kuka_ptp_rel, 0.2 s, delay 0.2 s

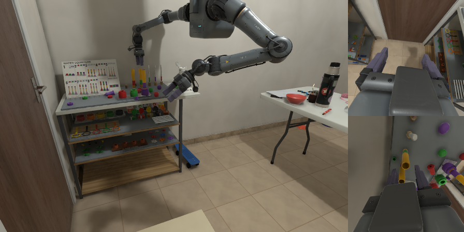R joints 94 82 -114 88 -70 2 -112, 385 -580 1046, 0 1 -100, -48 88 1, 47. L joints -47 42 -3 134 10 -38 36, 357 320 1024, 78 0 -62, 0 -100 0, 94. Torso joints 593. Base. Camera 584 1218 1326, -25 -88 -41, -96 28 0

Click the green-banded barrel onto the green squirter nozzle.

R: PTP_REL {A1 -0.13, A2 -0.08, A3 -0.05, A4 -0.04, A5 0.19, A6 0.01, A7 0.04}
